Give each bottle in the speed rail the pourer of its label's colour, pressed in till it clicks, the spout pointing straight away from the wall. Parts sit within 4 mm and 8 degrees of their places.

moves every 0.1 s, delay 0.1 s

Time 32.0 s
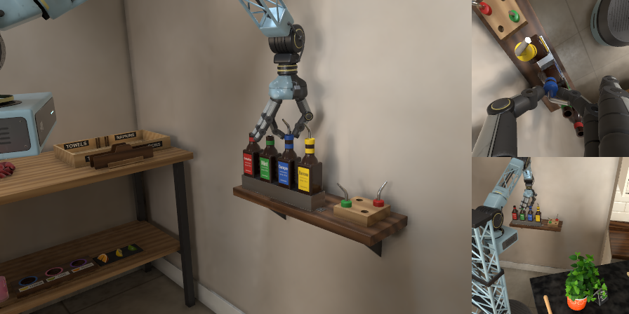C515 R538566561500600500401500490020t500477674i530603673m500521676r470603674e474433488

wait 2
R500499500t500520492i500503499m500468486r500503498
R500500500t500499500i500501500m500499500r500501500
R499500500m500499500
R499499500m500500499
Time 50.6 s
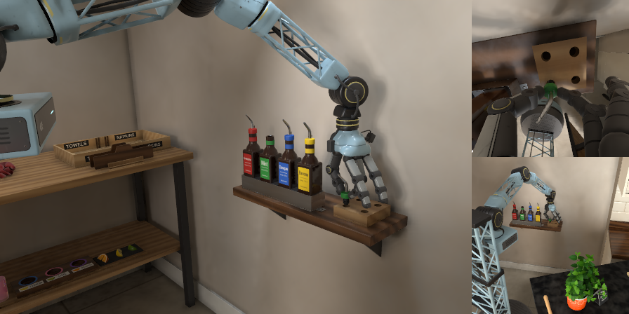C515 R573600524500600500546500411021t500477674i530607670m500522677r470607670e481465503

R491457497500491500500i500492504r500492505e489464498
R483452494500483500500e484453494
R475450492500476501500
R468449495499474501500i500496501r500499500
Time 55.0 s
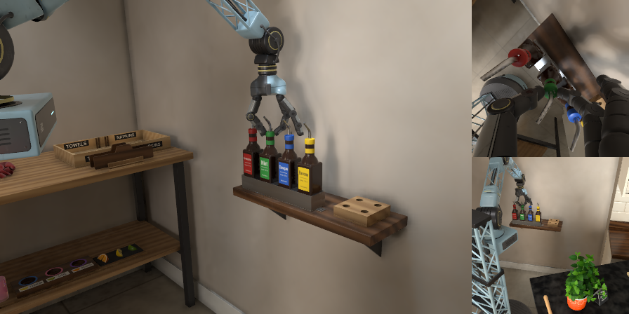C515 R525567577501600500600499495021t500478674i530594676m500522676r470594676e448431519

R500499500t500532484m500452471
R500500500t500513495m500479492
Rt500499500m500499500
Rm500500501
Rm500501500
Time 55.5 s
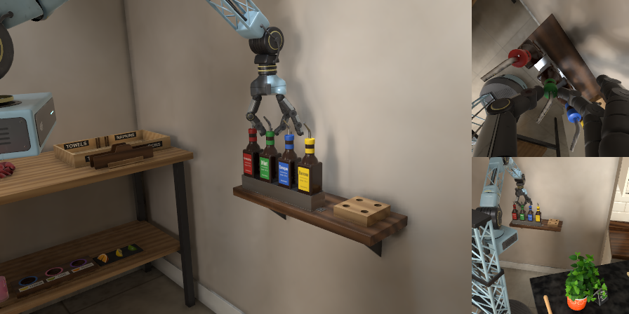C515 R525567577501600500600499495025t500475674i530594676m500523677r470594676e449431519

R500500500t500500499
R500492500t500498500i500504498m500503500r500504498
R500481499t500496500m500504500
R500467499t500496500e491484495
R499461499t500496501i500511494m500503500r500512494e489481494
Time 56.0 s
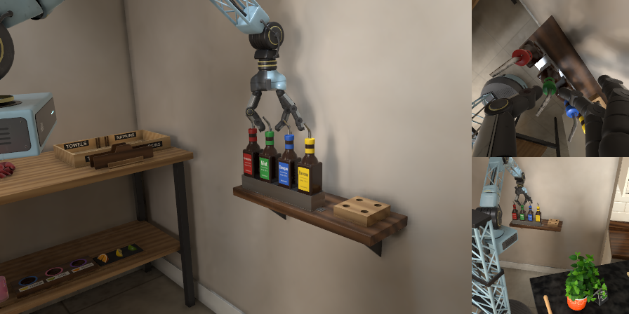C515 R525561577501600500600499495031t500472674i530597674m500527677r470597675e448429518

R499460499t500497501i500518490m500503500r500516491e490481492
R496464496t500497501r500516490e490481491
R485468487i500516489r500516489e484473487
R473470479t500498501i500510492m500501501r500512491e477464482
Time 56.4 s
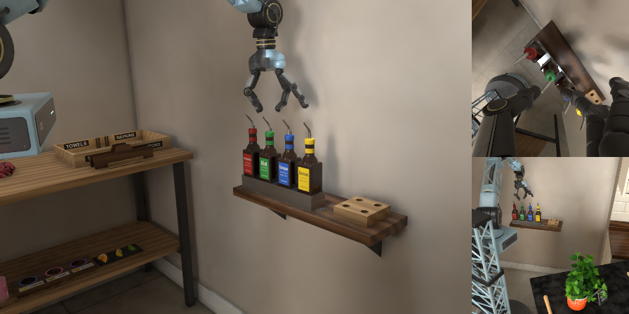C515 R524545576501600500600499494037t500469675i530614665m500530677r470613666e443421515

R464473472i500509493r500509493e472461478
R463477470e472463477
R470484474r500503497e477472481
R479489482r500501498
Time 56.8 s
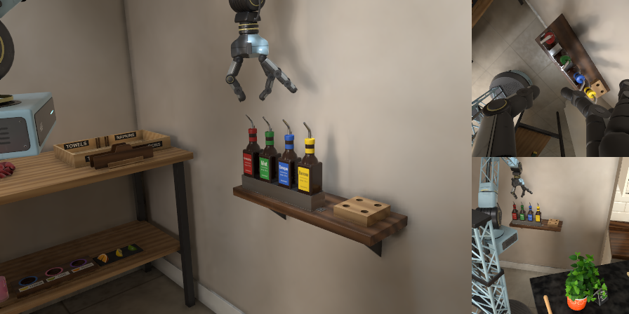C515 R509535565501600501600499494040t500467676i530624657m500531678r470624658e432405506

R489495491r500501499
Rr500503497
hold
hold
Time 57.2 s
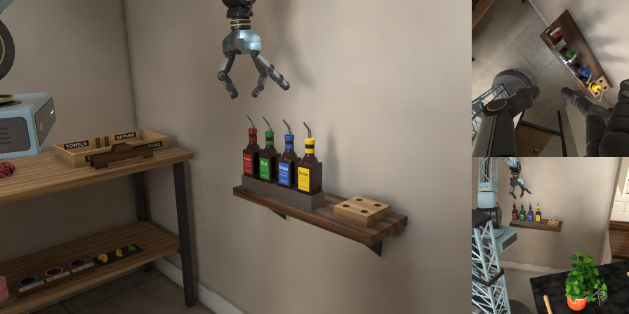C515 R505533561501600501600499494040t500467676i530624657m500531678r470622659e428400502

hold
R500500499
hold
hold
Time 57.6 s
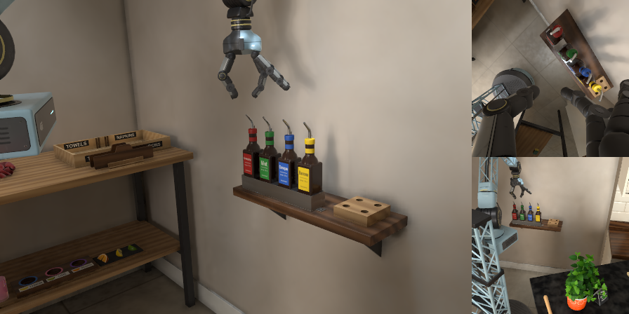C515 R505533561501600500600499494040t500467676i530624657m500531678r470622659e428400502

hold
hold
R500500500
hold
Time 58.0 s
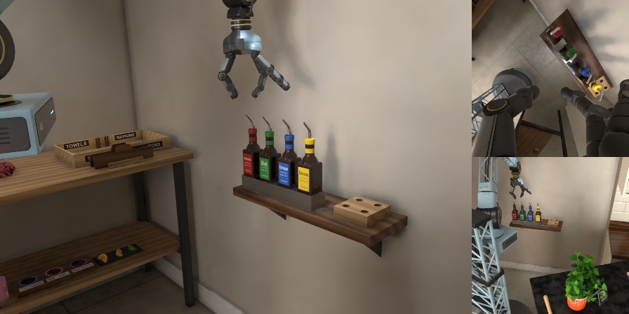C515 R505533561501600500600499494040t500467676i530624657m500531678r470622659e428400502

done
